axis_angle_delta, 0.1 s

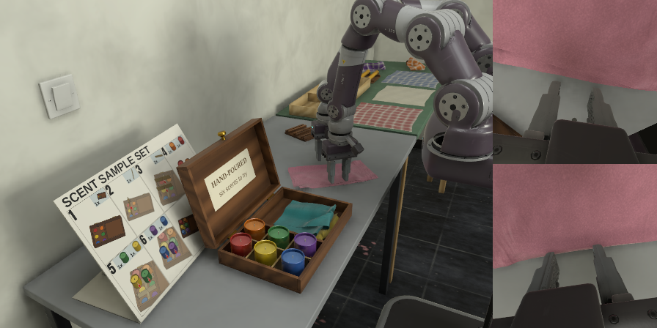R 461 -62 45, -1 1 -100, 78 62 0, 43. L 380 49 36, 1 -1 -100, -74 -67 0, 35. Base. Camera 21 1119 650, 49 -75 -45, -85 -52 -6

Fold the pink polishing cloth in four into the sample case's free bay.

right position: 0.3 0.6 -0.6; rotation: 0.25 -0.23 0.94 1.8
left position: -0.6 -0.4 -1.0; rotation: -0.08 -0.02 -1.00 1.7
base: 0.0 0.0 0.0
